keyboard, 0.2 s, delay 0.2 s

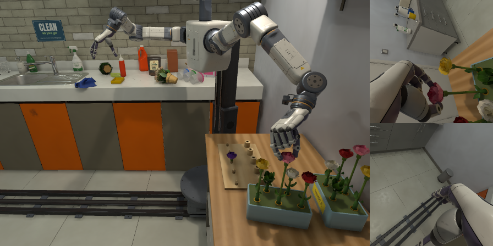R -446 230 1307, 0 100 0, -92 0 -39, 96, tips 15 -12 123, 21 106 124, 4 106 125, -13 107 122, -28 104 102. L 299 405 578, 12 88 -46, 97 0 26, 21, tips 16 -22 124, 15 -71 125, 6 -45 63, -10 -43 56, -22 -42 51. Camera 670, -1 45 89, 100 2 0

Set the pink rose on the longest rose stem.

L> f4 w1 x15
